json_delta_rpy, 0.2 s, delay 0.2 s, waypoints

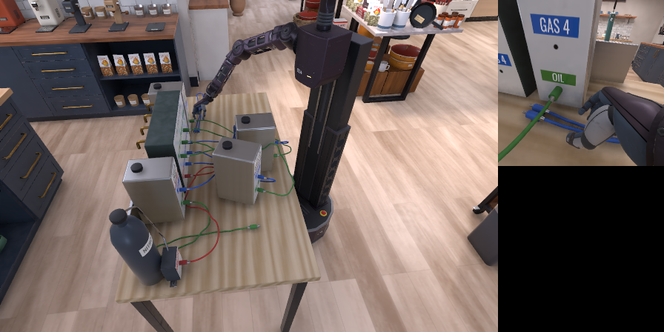R 464 -466 890, 35 46 -82, 81 -58 2, 23, tips 12 15 105, 13 63 105, 6 37 63, -9 34 56, -18 33 50. Base. Camera 961 800 1830, -39 -58 -71, -83 56 0

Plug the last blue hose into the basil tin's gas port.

{"arm": {"position": {"x": -0.3, "y": 0.1, "z": -19.6}, "rotation": {"roll": -0.1, "pitch": 0.1, "yaw": -0.4}, "grip": 0.23, "thumb": {"thumb_x": 0.0, "thumb_y": 5.0, "thumb_z": 0.0}, "index": {"index_x": 0.0, "index_y": -5.0, "index_z": 0.0}, "middle": {"middle_x": 0.0, "middle_y": 0.1, "middle_z": -0.8}, "ring": {"ring_x": 0.0, "ring_y": 0.0, "ring_z": -0.5}, "little": {"little_x": 0.1, "little_y": 0.0, "little_z": 0.4}}, "base": {"forward": -0.1, "left": -0.5, "turn_left": 0.0}}
